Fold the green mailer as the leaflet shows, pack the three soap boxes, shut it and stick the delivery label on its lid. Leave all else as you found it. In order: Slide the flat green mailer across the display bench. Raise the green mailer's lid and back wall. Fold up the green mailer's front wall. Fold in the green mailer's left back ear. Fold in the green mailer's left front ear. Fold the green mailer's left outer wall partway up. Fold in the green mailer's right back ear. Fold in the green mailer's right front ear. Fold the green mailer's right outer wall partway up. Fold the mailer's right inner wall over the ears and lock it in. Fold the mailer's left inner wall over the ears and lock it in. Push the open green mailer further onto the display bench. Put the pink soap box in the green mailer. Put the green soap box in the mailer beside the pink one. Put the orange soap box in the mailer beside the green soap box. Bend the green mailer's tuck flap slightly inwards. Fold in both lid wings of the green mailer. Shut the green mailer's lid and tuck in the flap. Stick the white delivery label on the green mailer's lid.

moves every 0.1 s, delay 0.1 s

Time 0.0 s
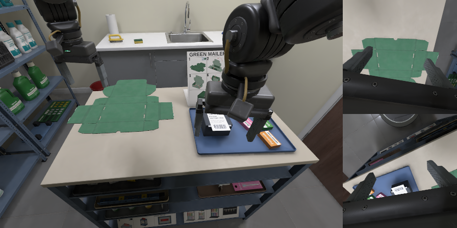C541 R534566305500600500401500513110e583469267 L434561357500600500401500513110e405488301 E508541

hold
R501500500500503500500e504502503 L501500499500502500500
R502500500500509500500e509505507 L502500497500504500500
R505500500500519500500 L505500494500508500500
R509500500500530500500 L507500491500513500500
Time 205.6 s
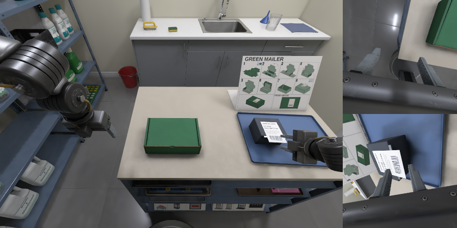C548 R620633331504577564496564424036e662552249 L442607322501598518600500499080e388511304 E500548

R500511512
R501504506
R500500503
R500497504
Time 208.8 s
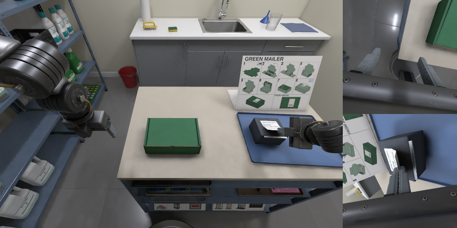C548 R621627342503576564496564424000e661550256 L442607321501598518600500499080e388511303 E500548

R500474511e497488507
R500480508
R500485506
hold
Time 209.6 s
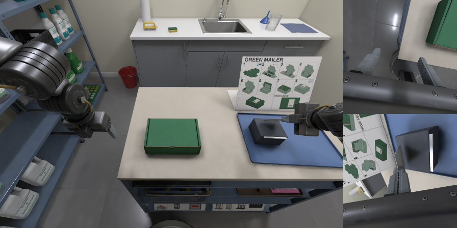C548 R621616347504576564496564424000e660547259 L442608322501598518600500499080e388512304 E500548

R463497499
R449496498
R433495498e468481567
R424494497500499500500e452473582
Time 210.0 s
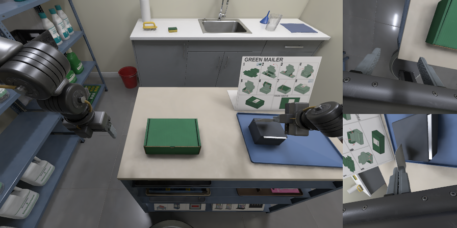C548 R609615347503576564496564424000e656545269 L442608322501598518600500499080e388512304 E500548

R418494497e431466592
R417494497500499500500e412463591
R420494497e395464582
R421493496500499500500e386457564
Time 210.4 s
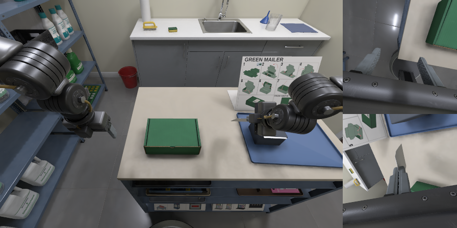C548 R579613346502576565497565424000e633533301 L442608321501598518600500499080e388511304 E500548

R422494496e377452544
R422494495e372448524
R421493495e381460508
R419493495499499499500e399477498
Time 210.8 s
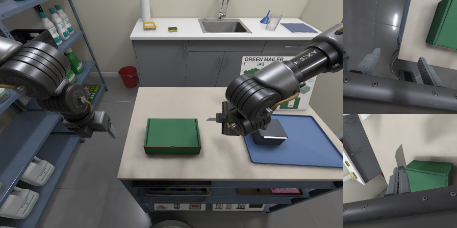C548 R546610344501576565498565424000e576512320 L442608321501598518600500499080e389511304 E500548

R423497498e421493495
R432501503e440503495
R449506509500499501500e461510498
R464509514
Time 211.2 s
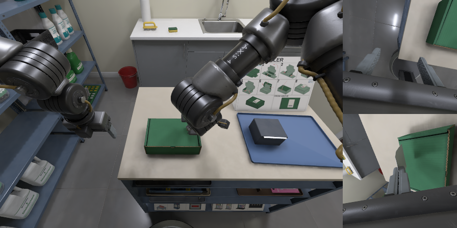C548 R518609345502577564499564423000e551512319 L443608322501598518600500499080e389511304 E500548

R480511515
R492511513
R499507509
hold
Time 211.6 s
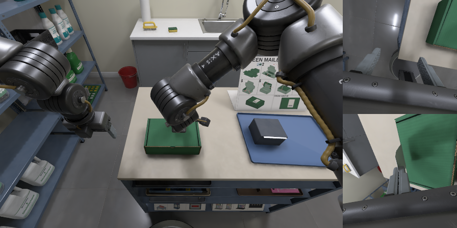C548 R510613349501576564499564424000e548516320 L443608321501598518600500499080e389512304 E500548

hold
hold
hold
R500502500
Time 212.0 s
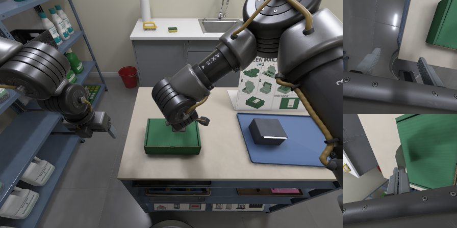C548 R510614350500576565499565424000e549517320 L442608322501598518600500499080e389512304 E500548

R500505500
R500510499
R500513498
R501516496
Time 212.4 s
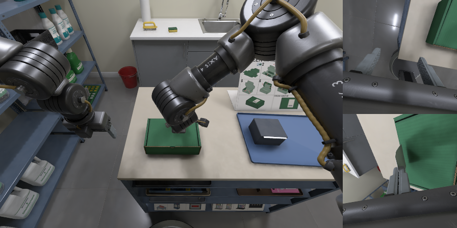C548 R510616350500576565499565424000e549519321 L442608321501598518600500499080e389512304 E500548

R500517494
R500516492
R500515489
R500514489
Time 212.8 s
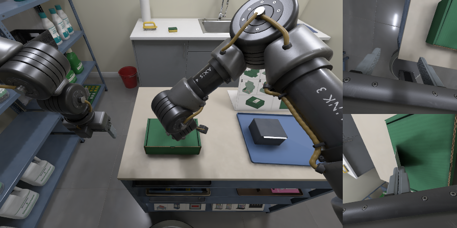C548 R510623348500576565499565424000e546524322 L442608321501598518600500499080e389512304 E500548

R500515488
R500515489e488510499
R500515491
R500516492
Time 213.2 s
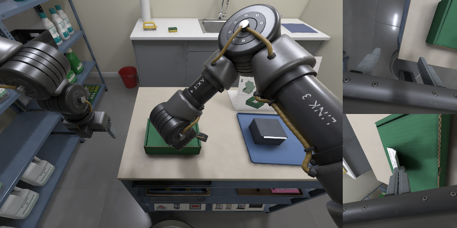C548 R510628343500576565499565424000e542528322 L442608321501598518600500499080e389511304 E500548

R500517493
R501516495
R500514496
R500510497
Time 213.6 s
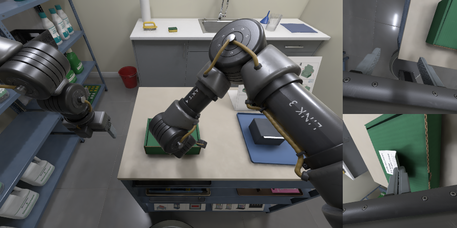C548 R510634341500576565499565424000e539534322 L442608321501598518600500499080e389511304 E500548

R500506498500500500518
R501500502
R501497505
R501496506
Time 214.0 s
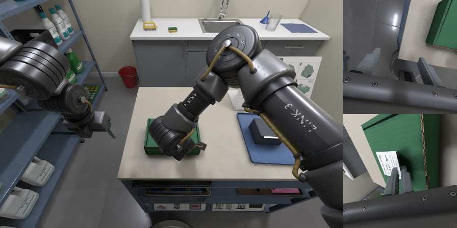C548 R510636341500576565499565424014e538536322 L443608322501598518600500499080e389511304 E500548

hold
R500499501
hold
hold
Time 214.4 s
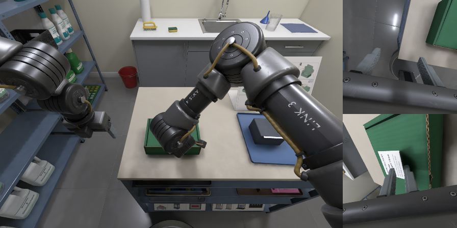C548 R510635342500576565499565424018e540535322 L442608321501598518600500499080e389511304 E500548

R500500497
R500499494
R500497488
R500495485499500500492
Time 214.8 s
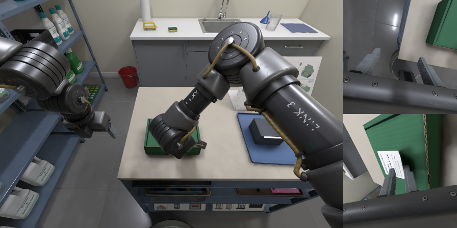C548 R510635340500576565499565424018e538535322 L442608321501598518600500499080e389511304 E500548

R500494482496500500500
R500492484493500500500
R500492489488500500500e520482503
R501493496484500500490e535483507
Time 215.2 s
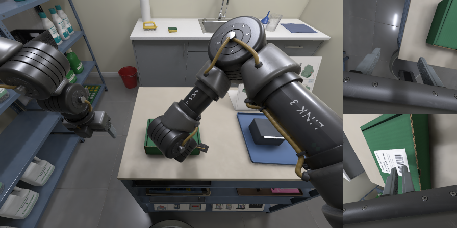C548 R510633335500580560499560420010e538533322 L443608322501598518600500499080e389511304 E500548

R501497503479500500500
R500501510478500500500
R500506515479500501500
R499509515482500501500
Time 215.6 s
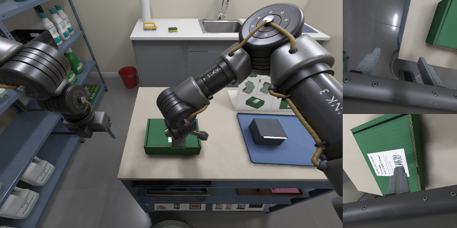C548 R510632336501593537499537407000e552528324 L442608321501598518600500499080e388512304 E500548

R500508512487499501500
R499506509492499500500
R500509505496500500500
R500514501
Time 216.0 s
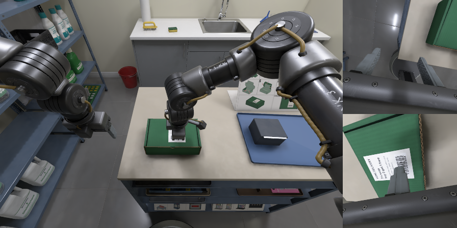C548 R510635341500598521500521402000e560533326 L442608321501598518600500499080e389512304 E500548

R501516500
R500513500
R500508500
hold
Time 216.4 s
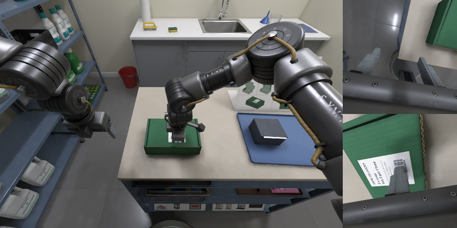C548 R510640341500598521499521402000e559537327 L442608322501598518600500499080e389512304 E500548

R500497499
R500492502
R500490517e503491499
R501491530e501493499
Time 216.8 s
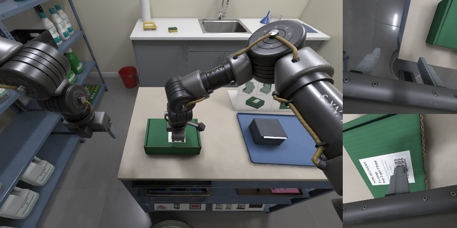C548 R510638341500598521499521402000e560536327 L442608321501598518600500499080e389512304 E500548

R501497528
R500504516
R500509505
R500511501
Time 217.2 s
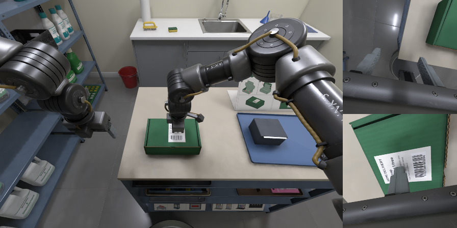C548 R510638350500598521499521402000e560535326 L442608321501598518600500499080e389512304 E500548

hold
hold
R500497500
R500492502
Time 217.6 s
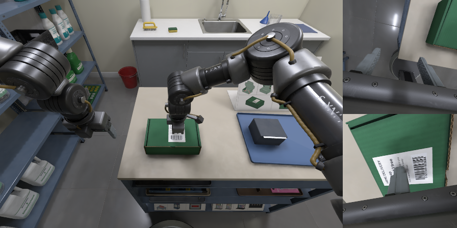C548 R510640351500598521499521402000e559537327 L442608322501598518600500499080e389512304 E500548

R500489516
R500490529
R500497527
R500505516
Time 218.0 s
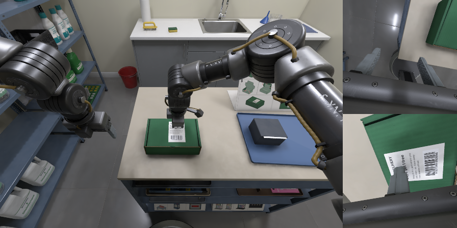C548 R510636359500598521499521402000e559536327 L442608322501598518600500499080e389512304 E500548

R500510506
R500511501
hold
hold
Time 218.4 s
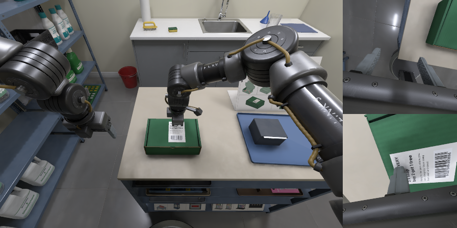C548 R510639360500598521499521402000e558538327 L442608321501598518600500499080e389512304 E500548

R501497499
R501493499e500492499
R500493500
R500495500
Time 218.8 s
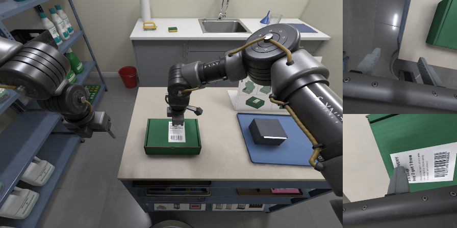C548 R510638360500598521499521402000e559537327 L442608321501598518600500499080e389512304 E500548

R500498499
hold
hold
hold
hold
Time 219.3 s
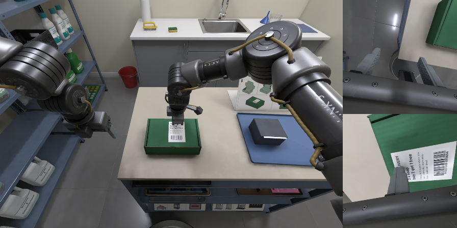C548 R510637360500598521499521402000e558536327 L442608321501598518600500499080e389512304 E500548

R501500500
hold
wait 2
R500495500 Le500500496
R501488499
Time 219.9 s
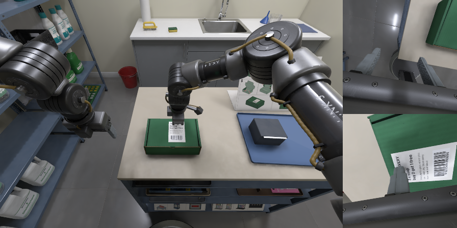C548 R511637360500598521499521402000e559536327 L442608321501598518600500499080e389511304 E500548

R506479495
R513471490500500500540
R524468481500500500540
R533466474500500500540
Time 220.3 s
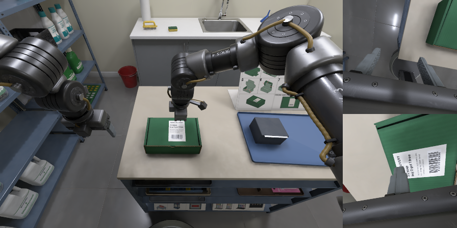C548 R514627357500598521499521402005e562529326 L443606321501598518600499499080e389510303 E500548

R535472473500500500540e539471491
R533479475499500500540
R530484477499500500539
R529485477
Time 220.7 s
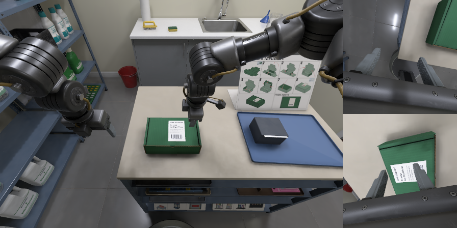C548 R526617348500598522499522402062e576519323 L442606322501598518600500499080e388510303 E500548

R532483474
R536481472
R531484475
R523488482e521487488
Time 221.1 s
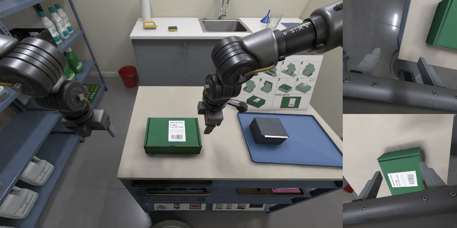C548 R539610338500598522499522402080e590513318 L442606321501598518600499499080e389510303 E500548

R511494491
hold
hold
R500500500
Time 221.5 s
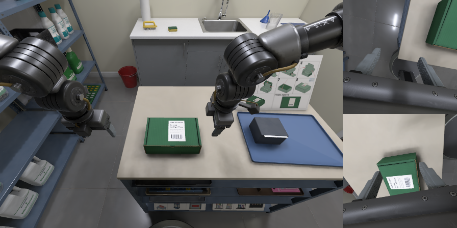C548 R543608335500598521499521402080e595509315 L442606322501598518600500499080e389510303 E500548

hold
hold
hold
hold
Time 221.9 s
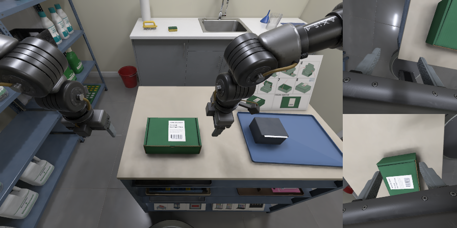C548 R543608335500598521499521402080e595509315 L442606322501598518600500499080e388510303 E500548

hold
hold
R500500500
hold
hold
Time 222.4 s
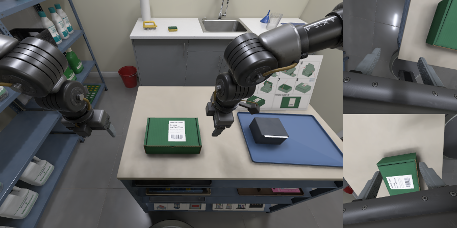C548 R543608335500598521499521402080e595509315 L442606321501598518600500499080e389510303 E500548

hold
hold
hold
hold
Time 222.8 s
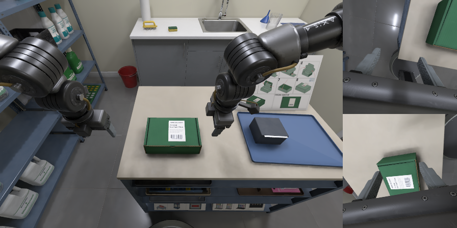C548 R543608335500598521499521402080e595510315 L442606321501598518600500499080e389510303 E500548

done
